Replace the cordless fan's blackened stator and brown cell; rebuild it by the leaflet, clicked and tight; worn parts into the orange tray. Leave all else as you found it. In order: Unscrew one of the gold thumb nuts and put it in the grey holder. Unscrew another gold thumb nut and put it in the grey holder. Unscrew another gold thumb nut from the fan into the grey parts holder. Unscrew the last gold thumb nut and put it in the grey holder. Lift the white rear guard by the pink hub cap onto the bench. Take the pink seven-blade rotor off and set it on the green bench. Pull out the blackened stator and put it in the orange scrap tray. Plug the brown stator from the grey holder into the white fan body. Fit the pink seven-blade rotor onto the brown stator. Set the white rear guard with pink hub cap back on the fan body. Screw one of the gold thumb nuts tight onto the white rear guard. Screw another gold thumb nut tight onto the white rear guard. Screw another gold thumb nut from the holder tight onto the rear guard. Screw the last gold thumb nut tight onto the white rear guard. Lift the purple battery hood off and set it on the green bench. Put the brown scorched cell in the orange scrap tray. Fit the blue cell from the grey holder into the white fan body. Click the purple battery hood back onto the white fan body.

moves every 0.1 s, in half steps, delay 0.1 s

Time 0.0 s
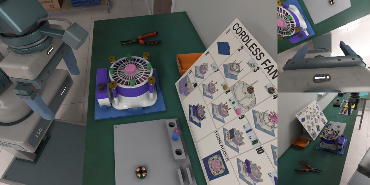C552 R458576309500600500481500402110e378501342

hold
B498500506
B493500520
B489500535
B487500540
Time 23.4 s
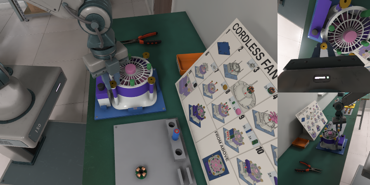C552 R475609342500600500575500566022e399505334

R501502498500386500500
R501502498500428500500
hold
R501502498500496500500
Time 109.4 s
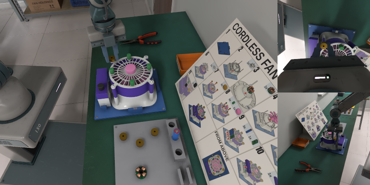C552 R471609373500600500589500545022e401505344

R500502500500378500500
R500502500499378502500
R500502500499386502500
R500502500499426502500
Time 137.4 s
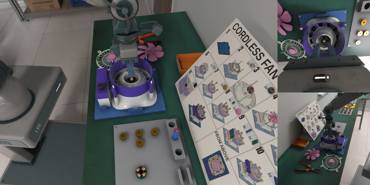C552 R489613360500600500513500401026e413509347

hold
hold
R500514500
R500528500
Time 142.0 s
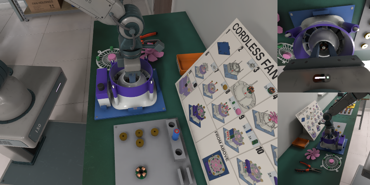C552 R489624360495600500513500401029e421514347

R500466500
R500474500
hold
hold
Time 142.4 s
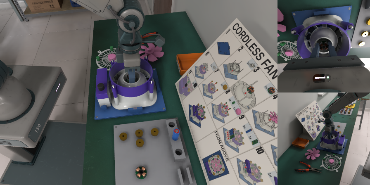C552 R488620360494600500513500401029e419513347

R498478499
R500454500500502500500
R501426503500508500500
R512414508501514498500
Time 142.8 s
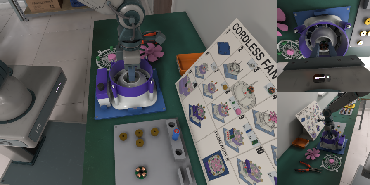C552 R488615360494600499513500401029e417512347

R544438526501528498500
R577474546499540497500
R598504558498546499500
R600512560499546496500
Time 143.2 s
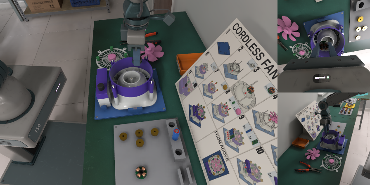C552 R497603365495600500493500400029e419513350

R600522558499544491500
R598532558496544486500
R597544555493544485500
R594550552493542485500
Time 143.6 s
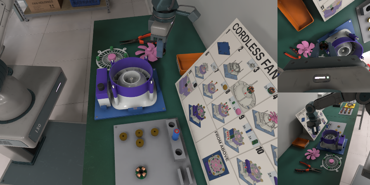C552 R518607377499600500461500408029e435525358

R594554552493542485500
R590552551491542484500
R580548545490538486500
R564540535491530488500
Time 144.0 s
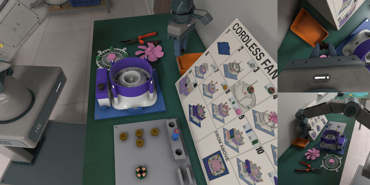C552 R537618388507599493434499425029e449543370

R538522520494518492500
R514508507
hold
hold
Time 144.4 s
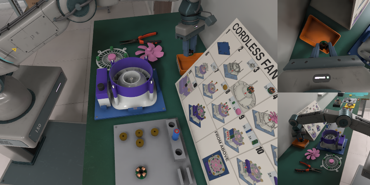C552 R546623393511599487424500435029e455557376

R500526500
R501550503
R501560503
R500550500
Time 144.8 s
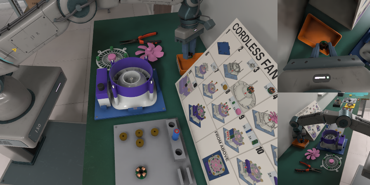C552 R546628393511599487424500435029e456558376

R501536498
R500524500
R500512500
hold
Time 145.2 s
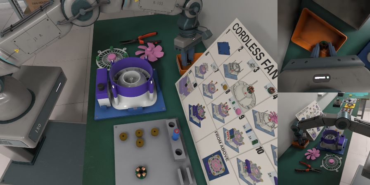C552 R546637393511599487424500435029e457560376

hold
hold
R500502500
R500504500
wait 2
R500504500499500502510
hold
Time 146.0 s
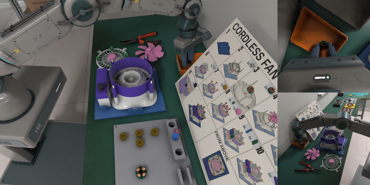C552 R546637393511599487424500435029e457561376

hold
hold
R500484500
R498450499
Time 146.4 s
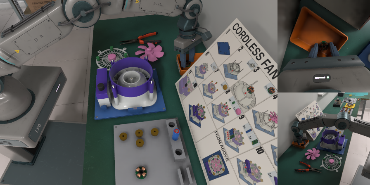C552 R546637393511599487424500435039e457561377

R491416497
R474400491500496500500
R450408480502490501504
R423426467505482504500
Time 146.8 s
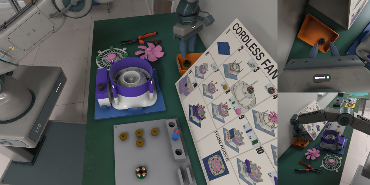C552 R543620392511599487425500433039e454553375

R405444456506476506500
R398456454506472508500
R397462449506470508500
R398464441506470508500
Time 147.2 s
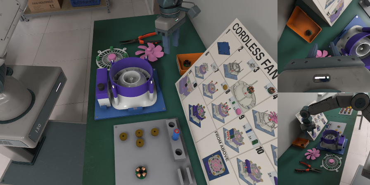C552 R523609384510599493439500421043e437529367

R409468428504470508500
R422476413503468510500
R440486399503468510500
R457492385502472507500
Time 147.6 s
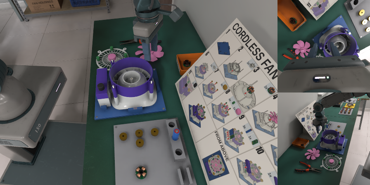C552 R505603367506600498459500409043e421514355

R470496381502474507500
R476500381502474507500
R478506380501474504500
R480512381501474504500
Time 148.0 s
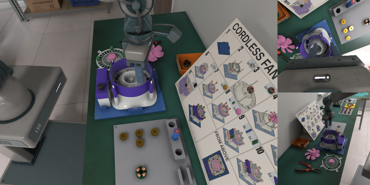C552 R499602342502600500478500403043e415511346

R484520382501476504500
R490532384499478504500
R494544385499482502500
R499554389499484502500
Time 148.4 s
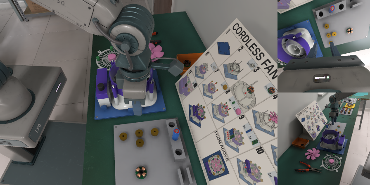C552 R496607318500600500495500400043e417512337

R502558392500484500500
R501560394498486499500
R501556401498488499500
R502550416498488499500
